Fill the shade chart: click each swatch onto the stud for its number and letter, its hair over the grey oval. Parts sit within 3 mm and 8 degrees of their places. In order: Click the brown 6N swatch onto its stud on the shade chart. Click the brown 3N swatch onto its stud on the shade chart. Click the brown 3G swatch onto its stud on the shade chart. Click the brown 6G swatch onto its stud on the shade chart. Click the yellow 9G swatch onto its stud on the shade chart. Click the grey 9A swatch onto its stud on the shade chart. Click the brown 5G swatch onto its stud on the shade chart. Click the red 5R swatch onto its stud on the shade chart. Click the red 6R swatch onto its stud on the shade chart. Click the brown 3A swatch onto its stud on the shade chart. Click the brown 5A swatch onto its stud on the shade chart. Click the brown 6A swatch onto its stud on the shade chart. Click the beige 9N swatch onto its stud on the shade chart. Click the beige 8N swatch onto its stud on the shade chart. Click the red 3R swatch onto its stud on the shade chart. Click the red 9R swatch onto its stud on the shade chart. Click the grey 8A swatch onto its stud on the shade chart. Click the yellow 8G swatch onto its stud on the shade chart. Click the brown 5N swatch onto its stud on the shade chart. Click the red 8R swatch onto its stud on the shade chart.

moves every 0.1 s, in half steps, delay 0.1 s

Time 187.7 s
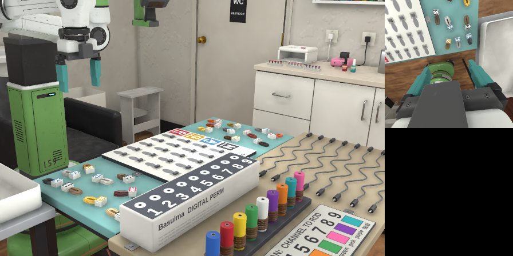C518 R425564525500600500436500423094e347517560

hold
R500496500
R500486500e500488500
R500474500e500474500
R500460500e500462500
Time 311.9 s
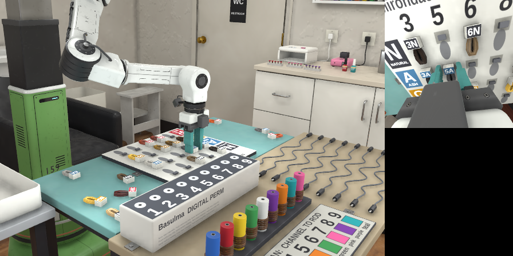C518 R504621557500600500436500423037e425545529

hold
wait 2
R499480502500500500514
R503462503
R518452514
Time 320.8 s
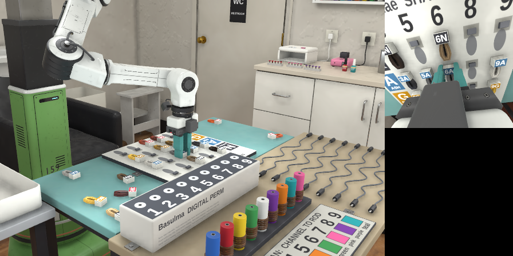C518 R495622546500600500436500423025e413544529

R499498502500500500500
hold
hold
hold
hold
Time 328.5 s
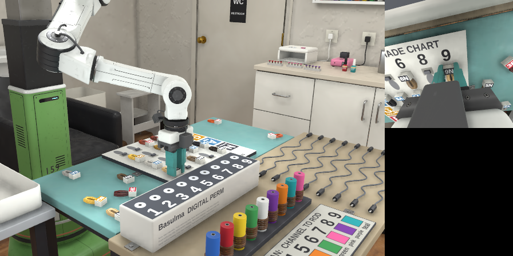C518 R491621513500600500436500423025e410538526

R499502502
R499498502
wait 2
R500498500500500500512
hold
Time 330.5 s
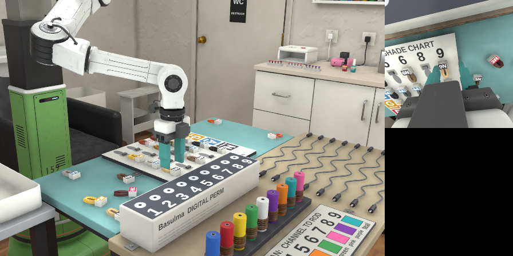C518 R488612507500600500436500423051e407533524

R454482413e479472493
R452488412e485474494
R453494412e492482494
R453500412e497488497
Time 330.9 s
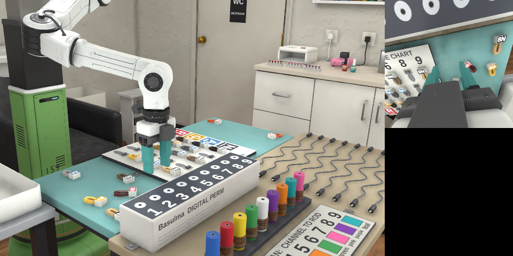C518 R479609489500600500436500423051e403528522

R455504411e506492496
R454510413e515496495
R454520415e523504497
R455526416e533508499
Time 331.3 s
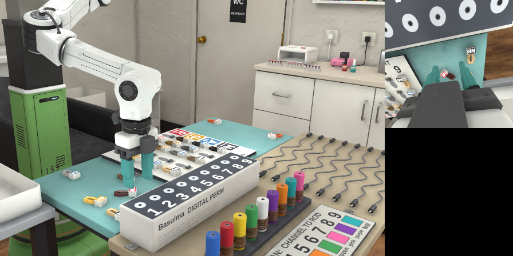C518 R469610471500600500436500423051e404526522

R464534432
R474536450
R485532474
R495520491
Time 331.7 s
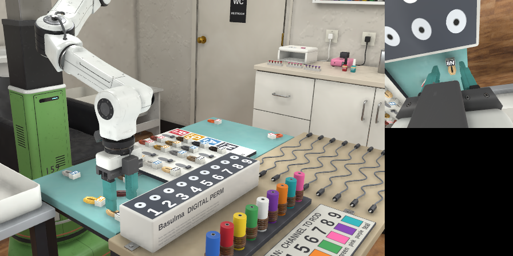C518 R462617458500600500436500423051e412529522

R501510498
hold
R500500500500502500500
hold
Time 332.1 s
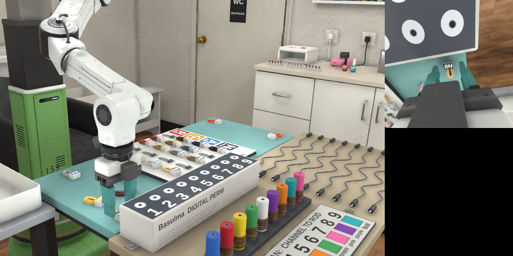C518 R462619457500600500436500423051e414530522

hold
R502516501500500500460
R504530500500502500460
R504528500500502500460
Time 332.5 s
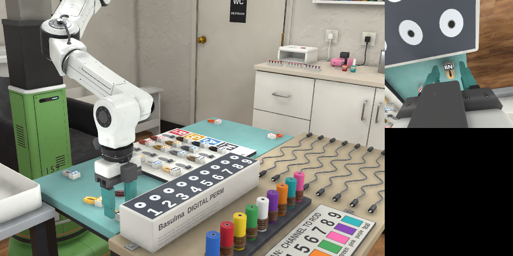C518 R462622457500600500435500424051e415531522

R503512499
hold
R500500500500500500460
hold
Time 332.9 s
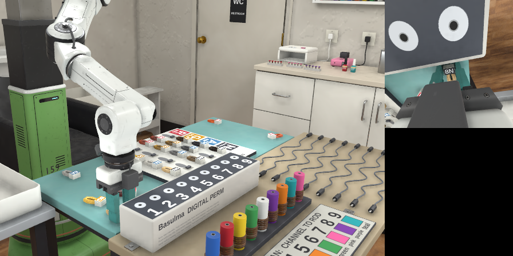C518 R463624457500600500435500424028e418533523

hold
hold
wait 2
R499478502
R502454505
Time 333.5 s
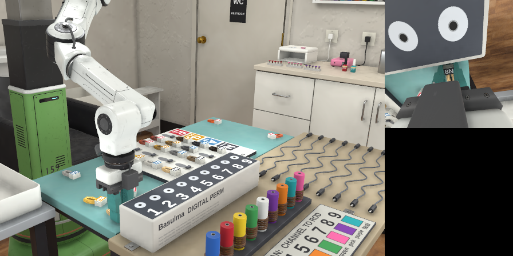C518 R463624457500600500435500424025e418533523

R511440520e457464488
R524444541
R535454565
R545466582502498501500
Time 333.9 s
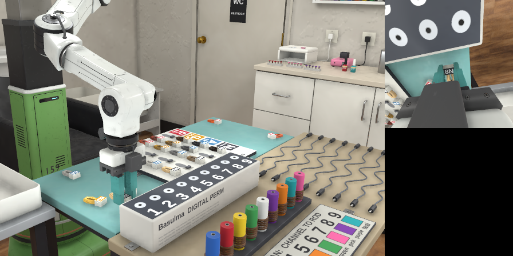C518 R464615460500600500435500424025e410527521

R551476589e476492501
R550486591e487496501
R549494590e495504502
R552500592e505510504
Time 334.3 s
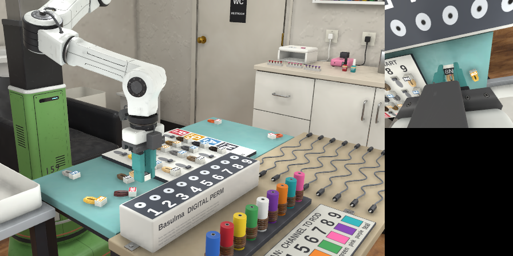C518 R475608479500600500435500424025e404526522

R552500592e512512503
R551500589e516512503
R550504591e523518503
R550510591500498500500e529522504
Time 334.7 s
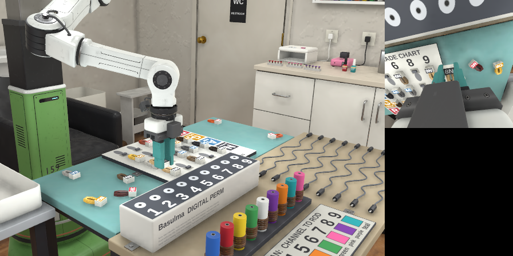C518 R484608496500600500435500424025e406528522

R550518591e534526506
R548524586e537528509
R541530572e537530511
R530534552e528526512
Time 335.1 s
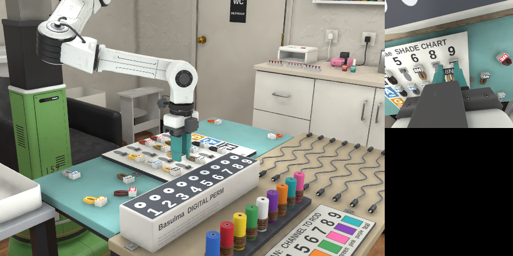C518 R495611515500600500436500423025e413533523

R514528528
R505518509
R500510500
hold
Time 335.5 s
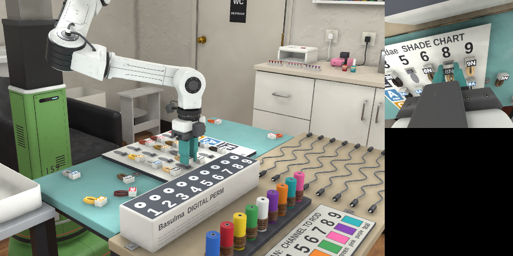C518 R500618524500600500436500423025e417537525

hold
hold
R500506500
R500512500
R500514500
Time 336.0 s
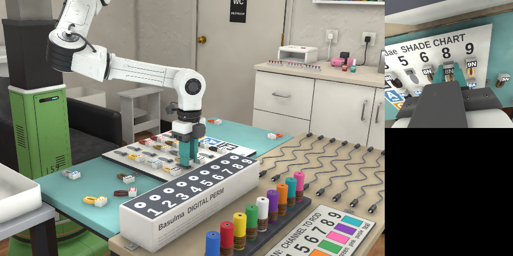C518 R500619524500600500436500423025e417538526

R500510500
hold
hold
hold
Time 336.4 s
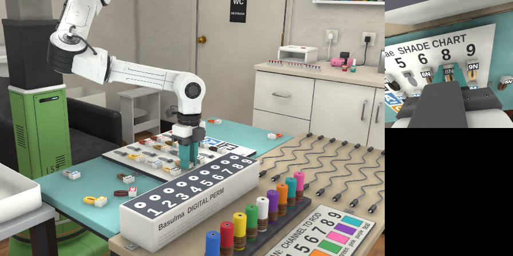C518 R500621524500600500436500423025e418539526

R500508500
R500516500
R500522500
R499526502
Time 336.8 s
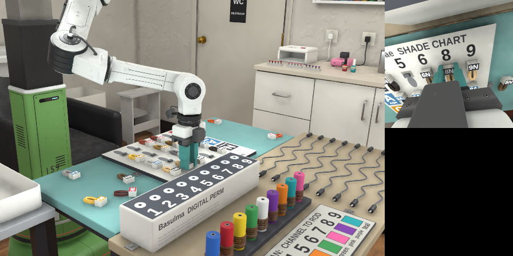C518 R500621524500600500436500423025e418539526

R499528502
R499526502
R499512502
R499500502
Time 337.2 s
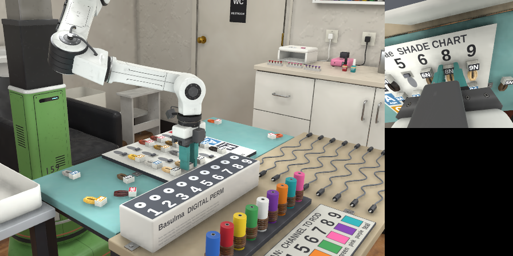C518 R500621524500600500436500423025e418540526

R499498502
hold
hold
R500498500498500499512
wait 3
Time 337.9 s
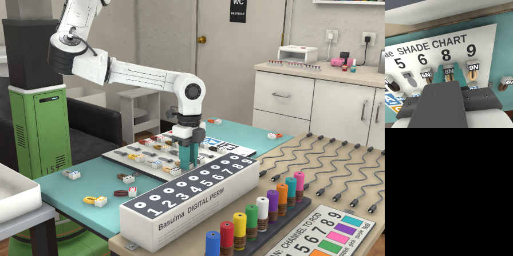C518 R500621524500600500436500423025e418540527

hold
R500498500500500500500
hold
hold
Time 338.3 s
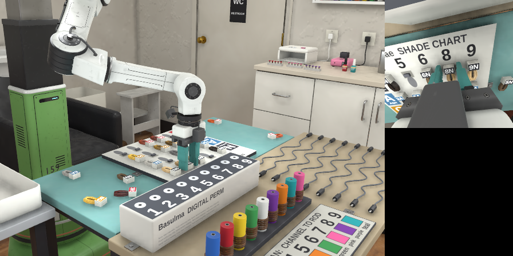C518 R500621524500600500436500423037e418540526

hold
R498484499500500500514
R496466498500498500500e492478488
R485456485500494500500e483468484
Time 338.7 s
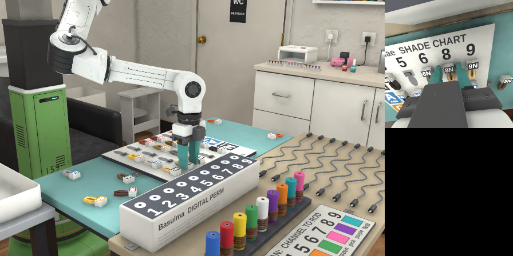C518 R500620524500600500436500423037e417539526

R468458467500486500500e468464484
R450464448500474500500e453460487
R439472439500462500500e446458488
R433482432500456500500e447460491
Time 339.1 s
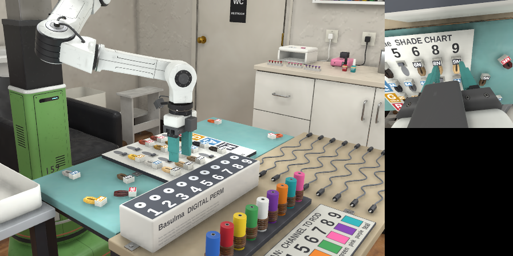C518 R494612518500600500445500417050e411532523

R432492430500456500500e450464494
R432500430500456500500e455470498
R432508430500456500500e461476501
R432518430499456502500e469484502
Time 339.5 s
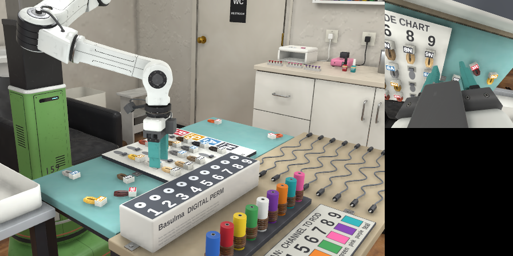C518 R479610501500600500477500403051e400524522

R435526433499458502500e477494503
R447532447500466500500e485504505
R460536461500478500500e491508505
R481530479
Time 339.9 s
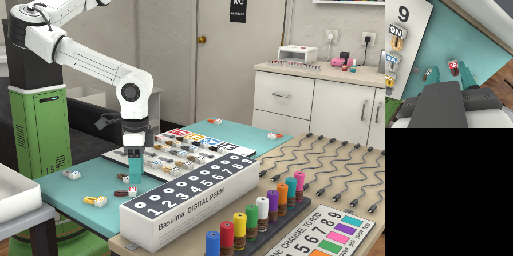C518 R466616489500600500504500400051e395523523

R494520493498496499500
R500510500
hold
hold
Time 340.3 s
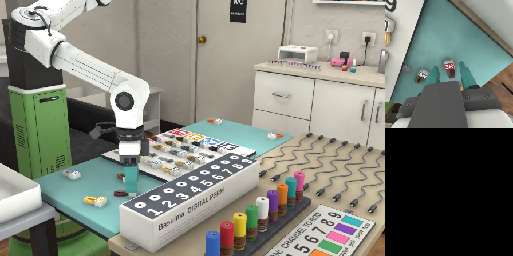C518 R465619487500600500507500400051e395525523

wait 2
R500514500500502500460
R500528500500502500460
R502526501500502500460
R500514500
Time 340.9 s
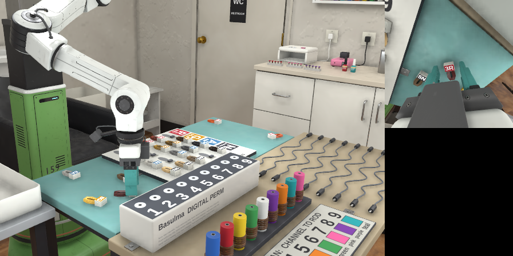C518 R465621487500600500506500400051e396527524

R500506500500500500460
R500502500500500500465
hold
hold
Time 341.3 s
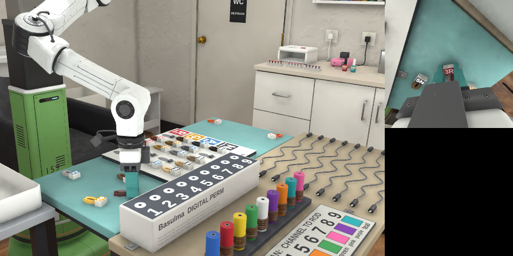C518 R465624487500600500506500400025e396528524

hold
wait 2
R500474500
R500452504
R504438526500504500500e479462493
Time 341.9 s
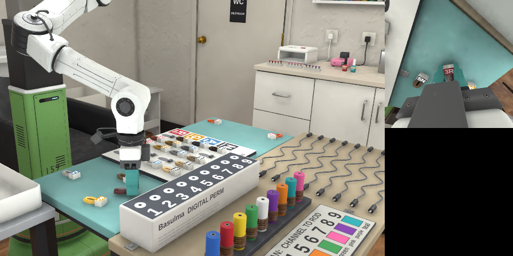C518 R465623487500600500506500400025e396527524

R509442551502508501500e478464495
R515450578502514501500
R519464597500520500500
R523478610500522500500
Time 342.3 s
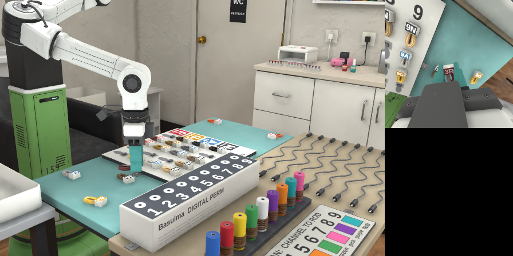C518 R467610499500600500498500400025e391521523

R523486610502524501500
R523494610502524501500e504524506
R521498609500524500500e508528506
R523500610500524500500e514536508
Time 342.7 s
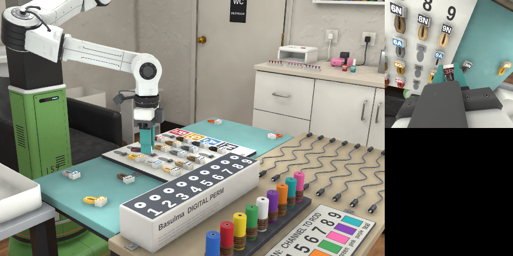C518 R472607522500600500481499402025e389525525

R523500610502524501500e519544510
R523500610502524501500e526546511
R521502609500524500500e531552513
R521500609500522500500e538552514
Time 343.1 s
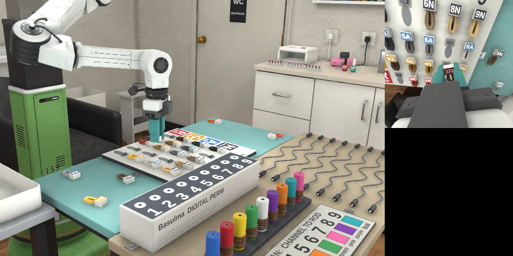C518 R476607545500600500464500407025e393533527

R521500609501522498500e544556519
R523504610501524498500e551560524
R523512610500524500500
R521520609502524501500
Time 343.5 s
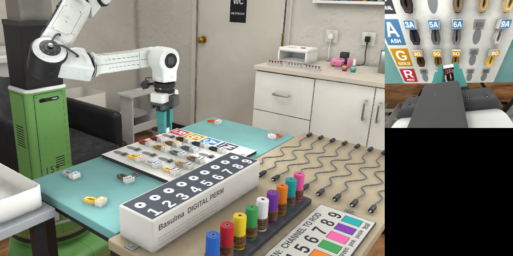C518 R481608568500600499449500414025e402545531

R521526604502522501500
R518534586500518500500
R512538564500512500500
R506532533
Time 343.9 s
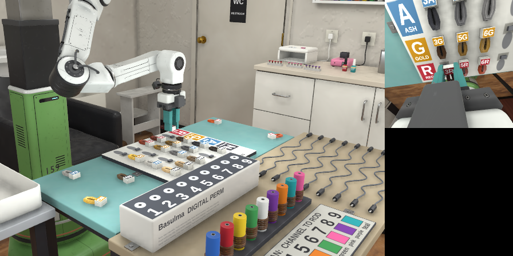C518 R485614588500600500437500422025e414559539

R502520512
R500510500
hold
hold
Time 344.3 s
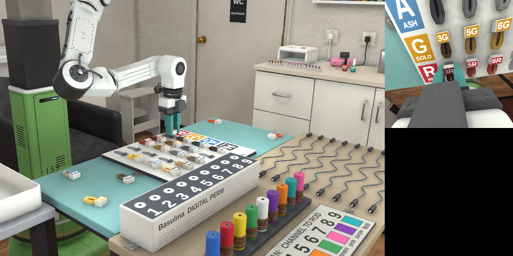C518 R485618591500600500436500423025e415562542

hold
R500506500
R500512500
R500512500
R500510500
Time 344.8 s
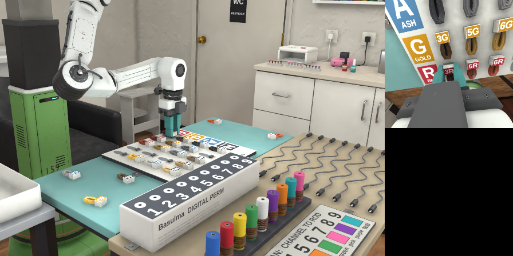C518 R485620591500600500436500423025e415562543

hold
hold
hold
hold
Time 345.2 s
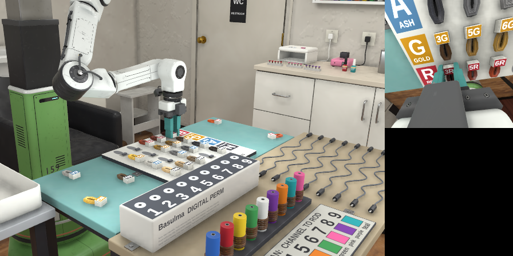C518 R485621590500600500436500423025e415563543

hold
hold
R502498501
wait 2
R502508501
R502516501
R502520501
R502526501
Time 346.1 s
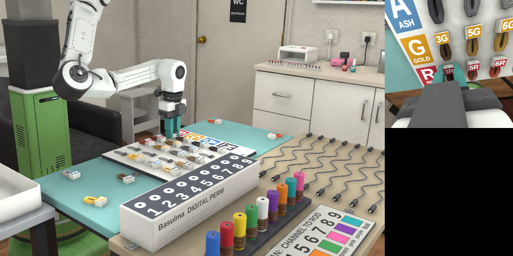C518 R485621590500600500436500423025e415563543

R504526502
R502524501
R502512501
R502500501
R504498502
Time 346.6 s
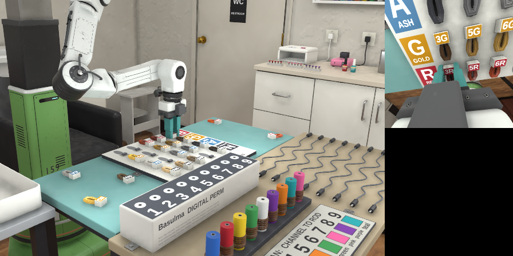C518 R485622590499600500436500423025e415563543

hold
hold
R504498502501500498512
hold
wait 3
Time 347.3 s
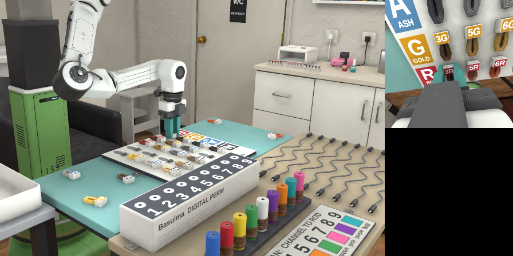C518 R485622590499600500436500423025e415563543

hold
hold
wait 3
R498500499
hold
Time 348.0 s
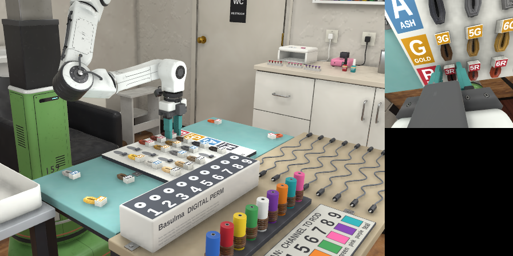C518 R486621591500600500436500423037e415563543

hold
hold
R500482500500500500514
R503464503
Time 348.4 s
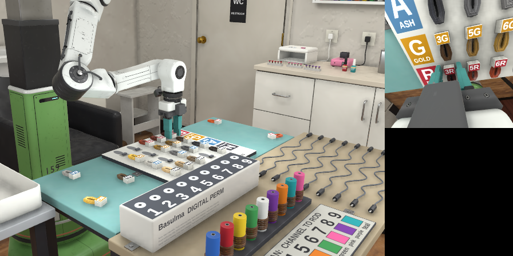C518 R486621591500600500436500423037e414563543

R516454520e532500501
R531456539e560508508
R548464560e598496505
R561472576e627480504
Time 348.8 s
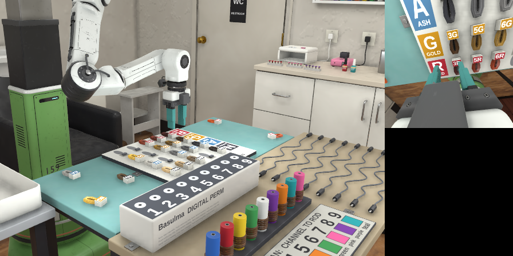C518 R490612596500600500436500423050e421563543

R569482584500498500500e637470510
R571490584e628478526
R571494584500498500500e610494547
R569498584e595506562
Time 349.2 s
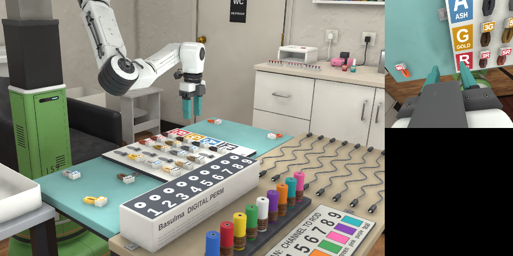C518 R504609613500600500437500422051e448559546

R569504584501498498500e584506568
R569512584501498498500e579502570
R569520584e573498574
R567528578501498498500e564498575
